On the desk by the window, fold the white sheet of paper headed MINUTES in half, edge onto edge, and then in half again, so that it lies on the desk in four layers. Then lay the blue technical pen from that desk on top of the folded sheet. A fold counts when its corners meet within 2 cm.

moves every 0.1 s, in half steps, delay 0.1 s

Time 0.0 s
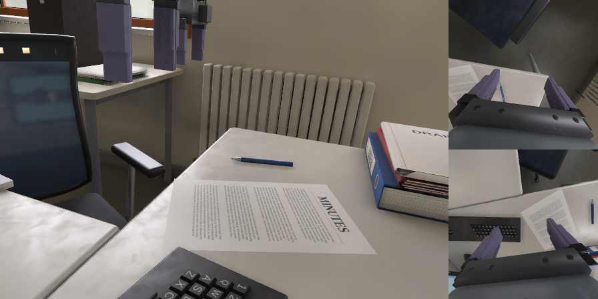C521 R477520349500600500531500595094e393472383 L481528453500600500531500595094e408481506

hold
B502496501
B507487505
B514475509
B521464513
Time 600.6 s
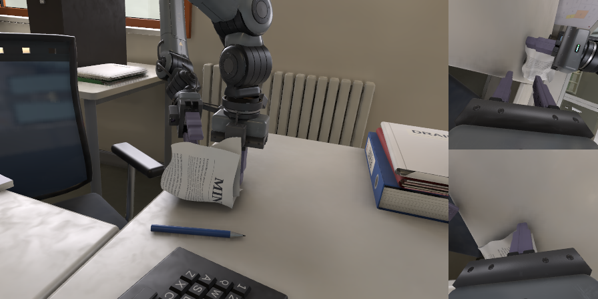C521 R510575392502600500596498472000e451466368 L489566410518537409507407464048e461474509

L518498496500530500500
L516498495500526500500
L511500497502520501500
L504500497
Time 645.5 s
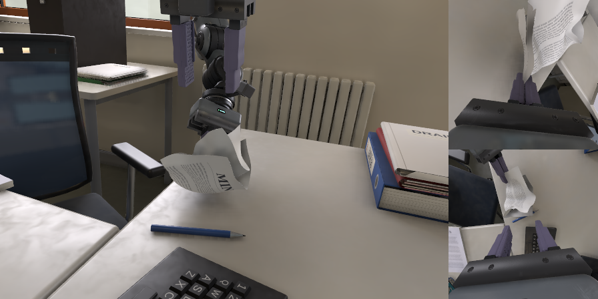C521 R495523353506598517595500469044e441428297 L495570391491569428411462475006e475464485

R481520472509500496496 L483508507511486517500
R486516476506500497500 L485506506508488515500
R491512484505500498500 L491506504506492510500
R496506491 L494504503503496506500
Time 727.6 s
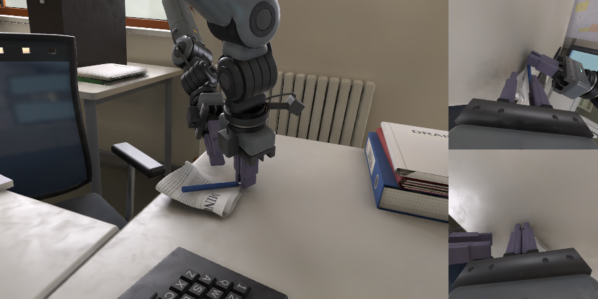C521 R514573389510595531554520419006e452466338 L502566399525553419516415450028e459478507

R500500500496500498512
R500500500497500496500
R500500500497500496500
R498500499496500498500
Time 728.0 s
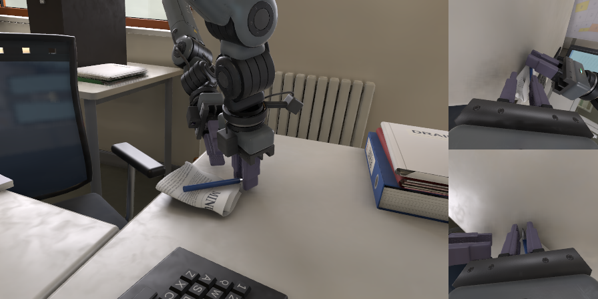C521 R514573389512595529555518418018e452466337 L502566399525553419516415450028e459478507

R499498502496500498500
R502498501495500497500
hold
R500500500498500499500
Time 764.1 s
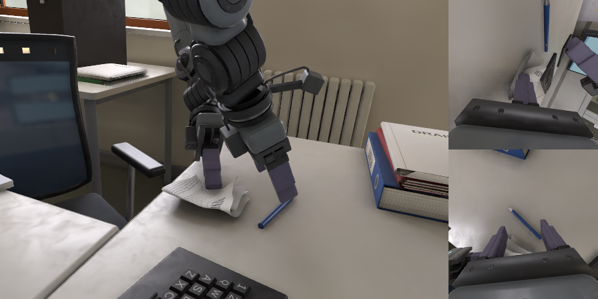C521 R524560366541587528530516406069e446455311 L499573382515555418510417446000e463483489

R492500485501524512500
R492502485502524513503
R492504485502524513500
R494504485502524513504
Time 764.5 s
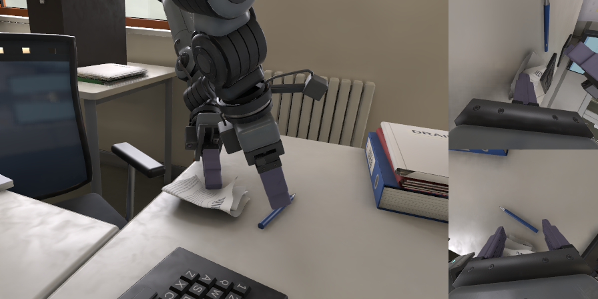C521 R522560362538590521511519402076e446455310 L499573382515555418510417446000e463483489

R494504485503524515500
R493506487505524516503
R494506485506522515500
R493506487506520515500
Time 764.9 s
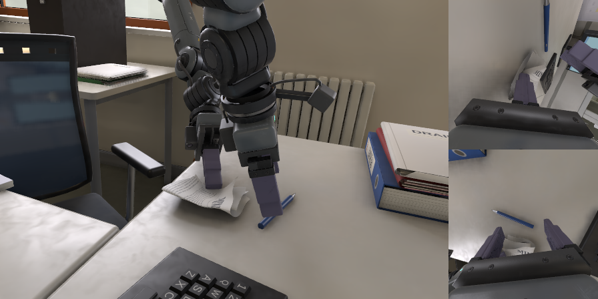C521 R521561359531593518491522403083e446456312 L499573382515555418510417446000e463483489

R497504489505516512500
R498504495504512509500
hold
R498502499500502500503
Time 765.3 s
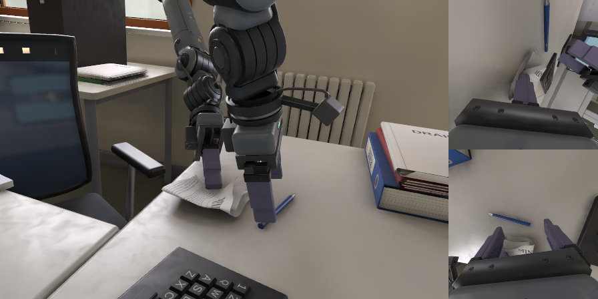C521 R520562357525595518478524405083e447457313 L499573382515555418510417446000e463483489

hold
hold
hold
hold
hold
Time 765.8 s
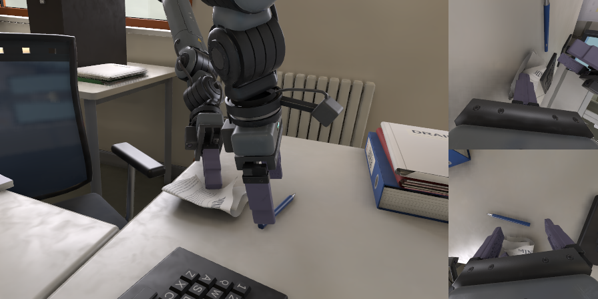C521 R520562357526595518478524405086e447457313 L499573382515555418510417446000e463483489

R495498502499500502496
R490496501496502503500
R486494501494502503496
R480492503491502504500
R476494503491502504496
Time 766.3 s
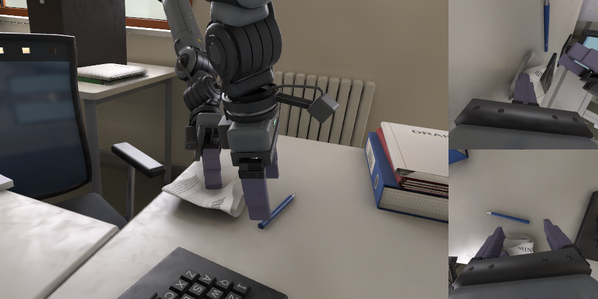C521 R518562357525596515477521405082e447456313 L499573382515555418510417446000e463483489

R476496503490502506500
R476498503491502509496
R475500505491504509500
R471504503489506508496
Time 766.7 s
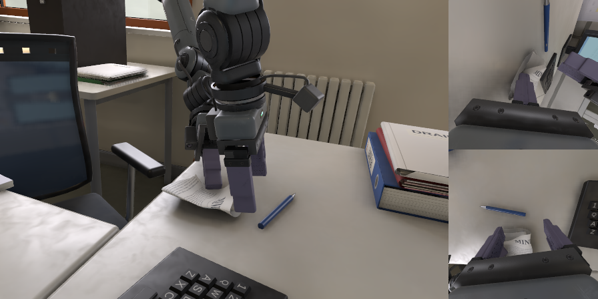C521 R513561358520598508474513404078e448455314 L499573382515555418510417446000e463483489

R472506501488506509500
R473508504489504512496
R476510503492504511500
R481514501495504509496
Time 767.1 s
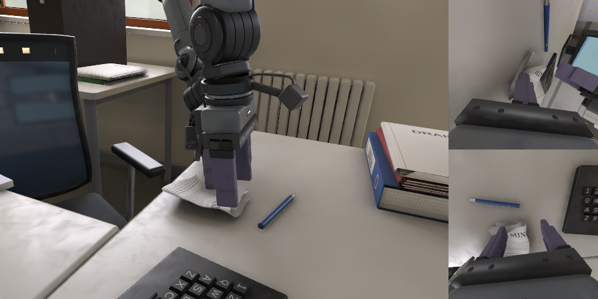C521 R507562359513599499470503405070e450455318 L500573382515555418510417446000e463483489

R487520500498502508500
R493526501501500507496
R496528503
R497524501502500501496
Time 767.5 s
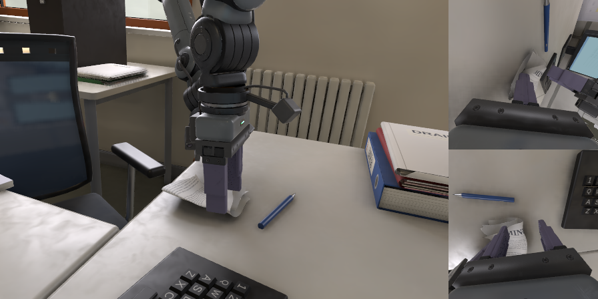C521 R504566359507600497468499405062e450457322 L499573382515555418510417446000e463483489

R498518499
R500508500500500500496
hold
R500500500500500500496
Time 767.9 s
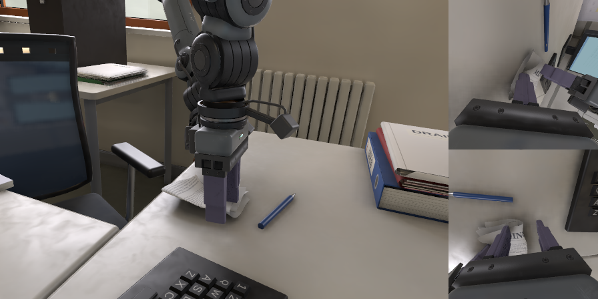C521 R504570359507600498468500405054e450460323 L499573382515555418510417446000e463483489

hold
R500500500500500500496
hold
R500500500500500500496
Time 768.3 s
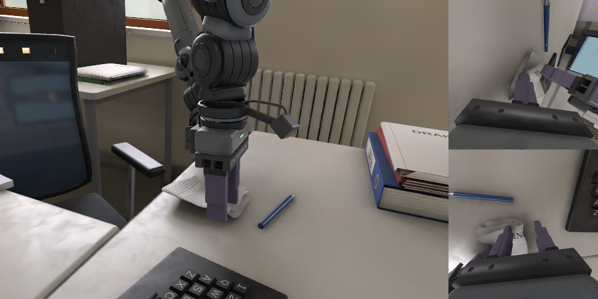C521 R504570359507600498468500405046e450460323 L499573382515555418510417446000e463483489

hold
R500500500500500500496
hold
R498500499500500500496
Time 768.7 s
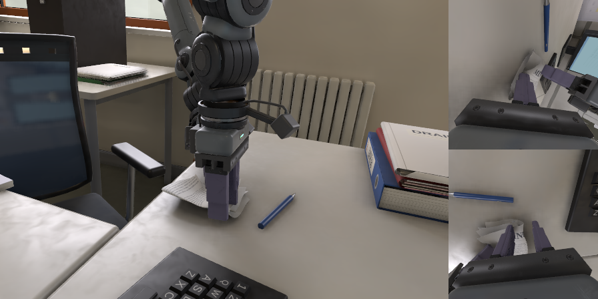C521 R504570359507600498468500405038e450460323 L499573382515555418510417446000e463483489

hold
R500502500500500500496
hold
R499500502500500500496
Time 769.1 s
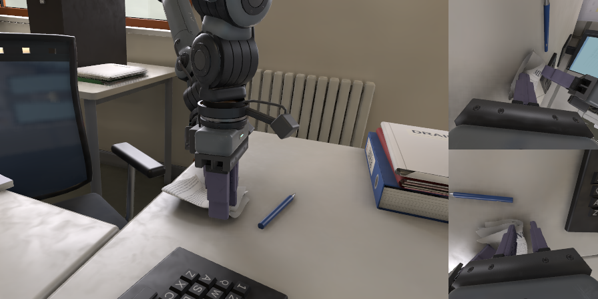C521 R504570359507600498468500405030e450460323 L499573382515555418510417446000e463483489

hold
R500500500500500500496
hold
R500500500500500500496
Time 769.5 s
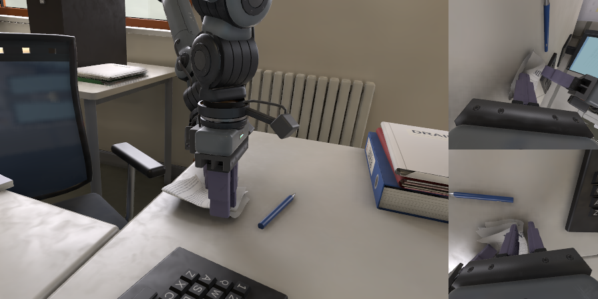C521 R504570359507600498468500405022e450460323 L499573382515555418510417446000e463483489

hold
R498500499500500500496
hold
R500500500500500500496
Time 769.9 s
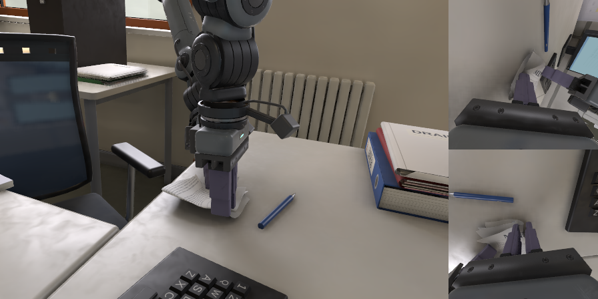C521 R504570359507600498468500405014e450460323 L499573382515555418510417446000e463483489

hold
R500500500500500500497
hold
R500500500500500500497
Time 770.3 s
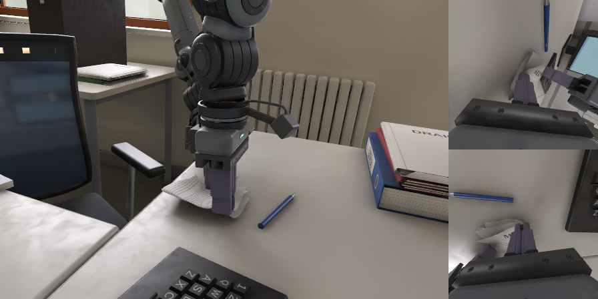C521 R504570359507600498468500405004e450460323 L499573382515555418510417446000e463483489

hold
hold
R499502502499500502500
R502502505
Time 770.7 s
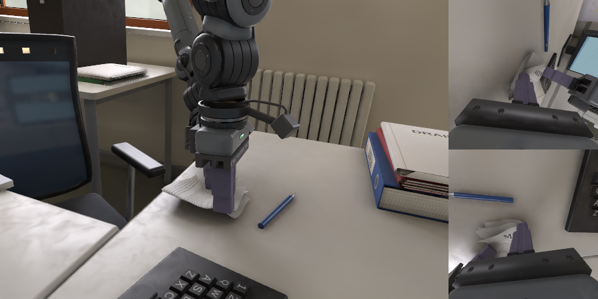C521 R504570359507600498468500405000e450460323 L499573382515555418510417446000e463483489

R502504508501500503500
R502506505503500504500
R501510503
R499512502501500503500
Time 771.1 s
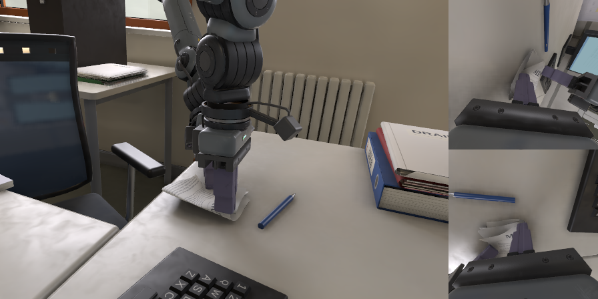C521 R504570360505600498468500405000e451460326 L499573382515555418510417446000e463483489

R499512502
R500510500
R499508502
hold
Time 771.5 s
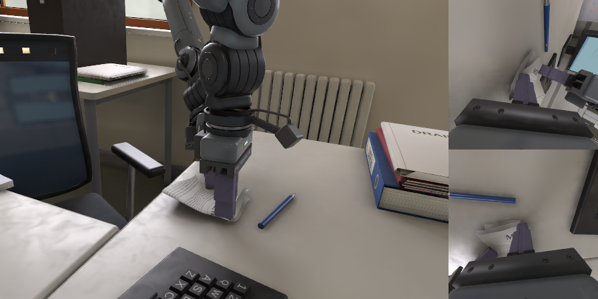C521 R504573360503600498468500405000e451462328 L500573382515555418510417445000e463483489

hold
R500500500
hold
R500502500
R500504500
R498506499501500503500
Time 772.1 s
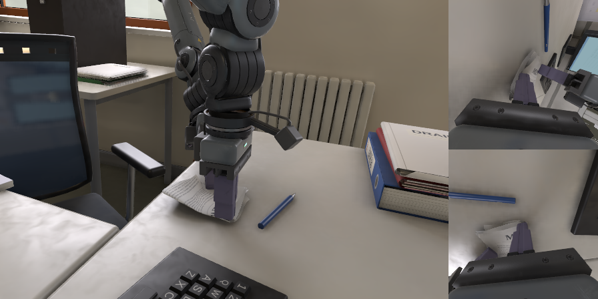C521 R505573360504600498468500405000e451462328 L500573382515555418510417445000e463483489

R498508499
R500508500
R500508500499500502500
hold
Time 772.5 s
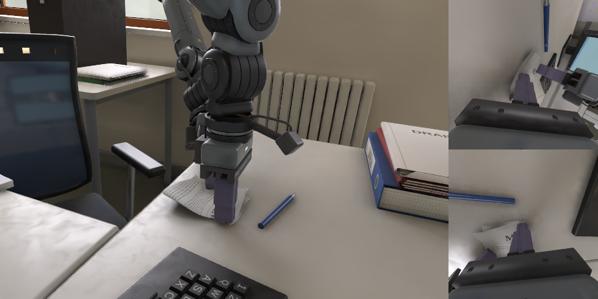C521 R504574360502600499468500405000e451463329 L500573382515555418510417446000e463483489

hold
hold
hold
R498498499
R498492499
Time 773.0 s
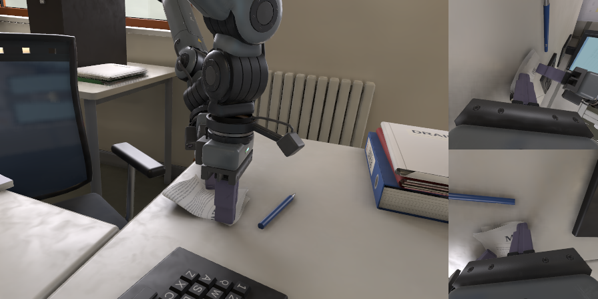C521 R505575360501600499469499405000e451463331 L500573382515555418510417446000e463483489

R498484499
R497478501
R496474503501500498500
R491474504499500497500
